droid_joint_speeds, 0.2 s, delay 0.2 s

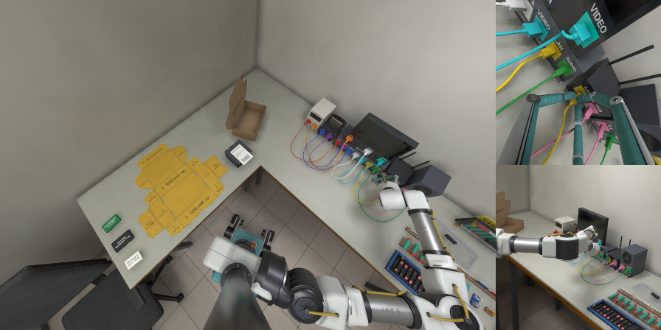R joints 120 75 -123 91 -127 43 -61, 718 -562 50, 70 -30 -64, -4 -92 39, 5, tips 0 -13 199, 0 1 195, -11 6 199. Torso joints 235. Base. Camera 157 14 933, 34 16 -93, 42 -91 -1

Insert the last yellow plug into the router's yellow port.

[-0.03, -0.08, 0.00, -0.16, 0.16, -0.06, -0.15, 0.97, 0.000, 0.000, 0.000, 0.000, 0.000, 0.000, 0.000, 0.000, 0.000, 0.000, 0.000, 0.000, 0.00]
